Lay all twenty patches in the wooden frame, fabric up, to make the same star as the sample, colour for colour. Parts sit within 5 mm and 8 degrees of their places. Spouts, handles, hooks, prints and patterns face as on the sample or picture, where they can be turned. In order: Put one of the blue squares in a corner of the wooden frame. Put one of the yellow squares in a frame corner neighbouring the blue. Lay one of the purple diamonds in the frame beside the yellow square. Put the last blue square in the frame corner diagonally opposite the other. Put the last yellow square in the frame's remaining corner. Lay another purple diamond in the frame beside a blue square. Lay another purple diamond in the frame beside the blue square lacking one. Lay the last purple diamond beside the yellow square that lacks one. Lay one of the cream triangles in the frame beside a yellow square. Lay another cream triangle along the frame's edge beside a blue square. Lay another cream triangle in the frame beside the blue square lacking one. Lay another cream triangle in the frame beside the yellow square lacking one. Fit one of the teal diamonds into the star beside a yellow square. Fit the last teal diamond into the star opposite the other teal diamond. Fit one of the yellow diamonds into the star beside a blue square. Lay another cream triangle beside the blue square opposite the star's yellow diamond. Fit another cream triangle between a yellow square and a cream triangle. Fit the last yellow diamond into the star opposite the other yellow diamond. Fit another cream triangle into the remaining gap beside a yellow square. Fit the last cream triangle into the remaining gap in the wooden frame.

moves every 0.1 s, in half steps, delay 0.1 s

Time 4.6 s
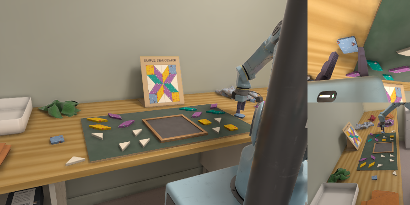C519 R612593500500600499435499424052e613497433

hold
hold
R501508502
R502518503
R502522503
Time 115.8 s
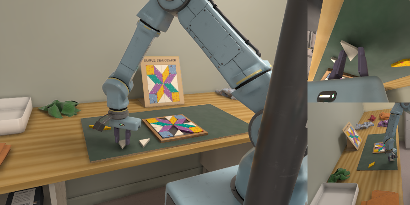C519 R473593419500600500405500532030e517475402

R548472516500468500500
R568484523500452500500
R582494528500440500500
R591500531499436498500
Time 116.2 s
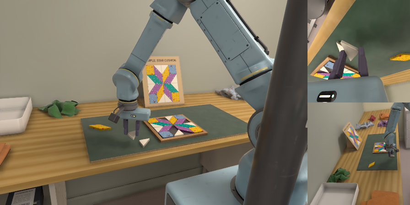C519 R483587422500600500400500509030e527470404

R593500530500436500500
R593500530500436500500
R594500531500434500500e580494529
R591500531500434500500e583496527
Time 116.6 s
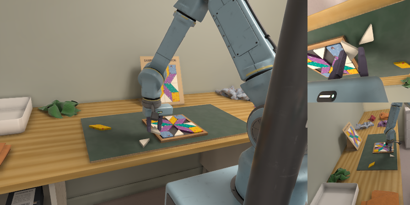C519 R504587429500600500408500460030e543467411

R596500530500434500500e584496521
R590504529502438499500e576500517
R587508529502440499500e572504515
R567512522500452500500e554508514
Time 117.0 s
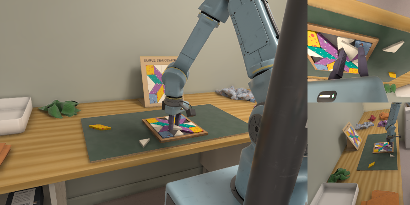C519 R524587436500600500438500421030e561466416

R544514514500466500500
R523516507500482500500
R510516503
R503512500
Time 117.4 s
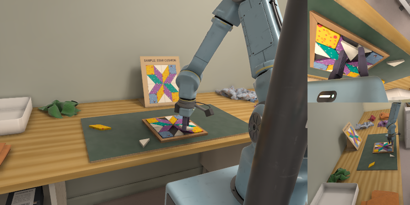C519 R535590439500600499462499408030e569468419

R500506500500500500500
hold
hold
hold
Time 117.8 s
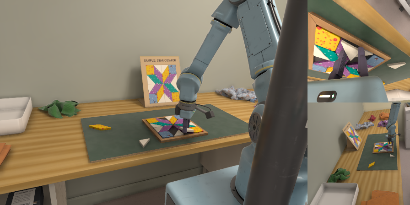C519 R535592439500600499462499407030e569469420

R498502501
R497506500
R497508500
R500510500
hold
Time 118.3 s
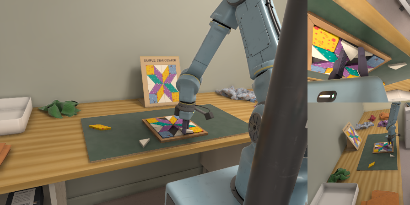C519 R535593439500600499462499407030e568470421

R500504500500500500504
hold
R500500500
R500494500
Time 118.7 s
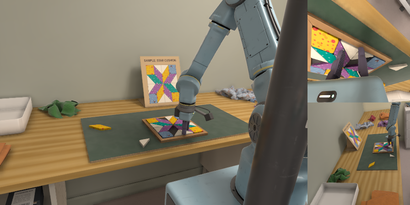C519 R535594439500600499462499407034e567470422

R499488498500500500505
R497480500
R490478500
R468478504
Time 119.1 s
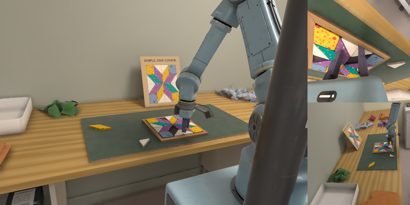C519 R534591439500600499462499407039e568469420

R442482506500502500500
R416490509
R396496512500502500500
R388500512
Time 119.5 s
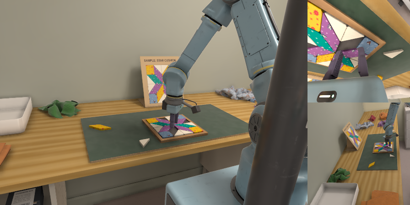C519 R520588441500600500461500408039e563469420

R384500513500502500500
R386500512500504500500e435538520
R386500512
R387500513500502500500
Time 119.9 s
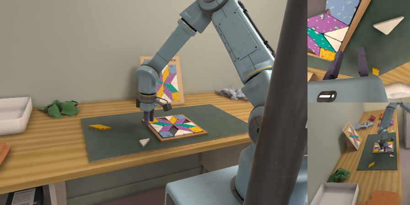C519 R494588444500600499459499409039e548476424

R387500513500502500500
R386502512
R386502512501502502500
R391502513501504502500
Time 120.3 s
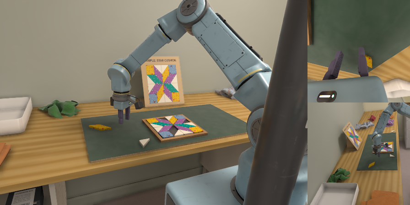C519 R469588447501600499458499409039e532486426

R398506512
R418512507500502500500
R444516505
R471516505e478532504
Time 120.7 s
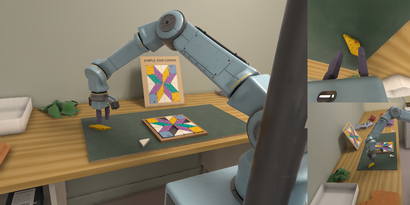C519 R449590448501600499456500410039e516498424

R490516503
R498510501
R500506500
hold
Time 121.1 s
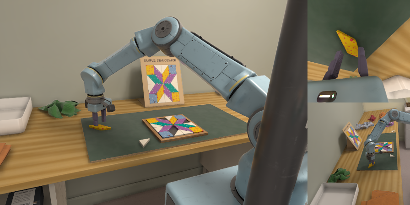C519 R446593449500600499456500410039e513503425

R501502502
hold
hold
R501504502
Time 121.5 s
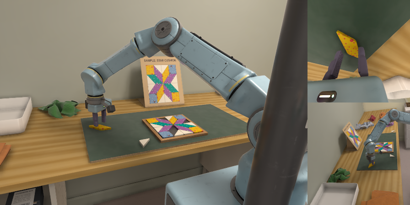C519 R446593449500600499456500410039e513503425

R500512503
R500516503
R500514503
R501510502
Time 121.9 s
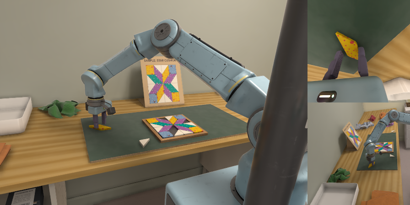C519 R446596450500600499456500410039e513504426

R500506500500500500491
hold
hold
hold
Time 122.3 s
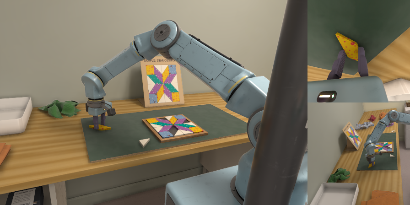C519 R446597450500600499456500410032e512505426

hold
R500492500
R502482499500500500497
R504470499500498500500
R510466500500492500500
R534466499500480500500
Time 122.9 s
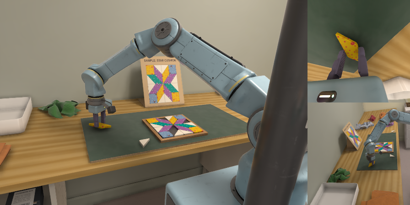C519 R447593449500600499457500410032e513503425

R563474497500466500500
R592484498500448500500
R610494496500436500500e591454524
R622498495500432500500
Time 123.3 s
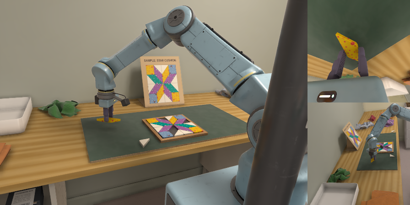C519 R459587449500600500481500402032e524493427

R622500495500430500500
R624500494500430500500
R625500495500430500500
R625500495500428500500
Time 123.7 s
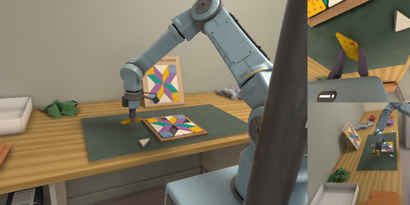C519 R486587448500600500534500406031e546484430

R623502497499430498500e601480501
R622504495499432498500e600484496
R612506495500436500500e590486492
R590510496500448500500e570492492
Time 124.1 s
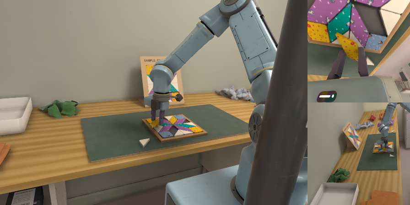C519 R514587447500600500577499436032e568479430

R562516498499466498500e544502499
R532518499499480498500
R513514500
R503508500
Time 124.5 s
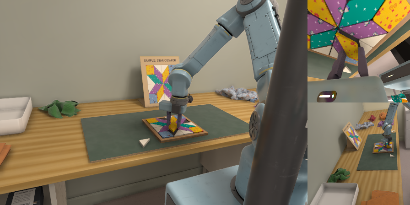C519 R528590446501600499592499462032e579478429

R500506500
hold
hold
hold
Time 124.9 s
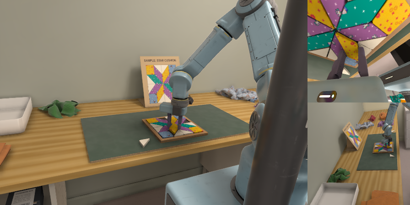C519 R529592446501600499593499462032e579479430

R497502500
R497504500
R497508500
R498512501
hold
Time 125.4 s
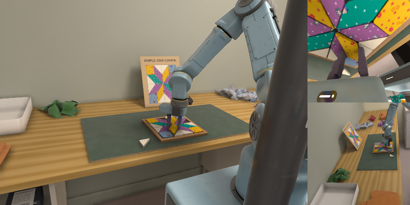C519 R528593446501600499593499462032e578480431

R500504500500500500504
hold
hold
R502494499
